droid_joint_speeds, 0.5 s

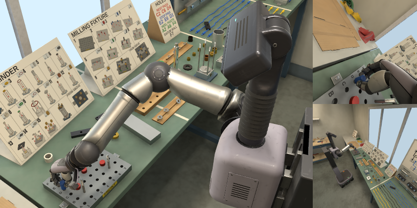R joints 111 2 51 83 -108 -50 94, 576 90 896, 4 1 -100, 100 0 4, 9, tips 12 28 104, 20 50 105, 5 49 105, -8 37 47. Torso joints 753. Base. Camera 54 645 1819, 26 -72 -65, -94 -34 -1

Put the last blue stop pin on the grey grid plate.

[-0.02, -0.01, -0.02, 0.00, -0.02, 0.01, 0.03, 1.00, 0.000, -0.003, 0.002, 0.000, 0.000, 0.000, 0.001, 0.003, 0.001, 0.000, 0.000, 0.000, 0.000, 0.000, 0.000, 0.000]
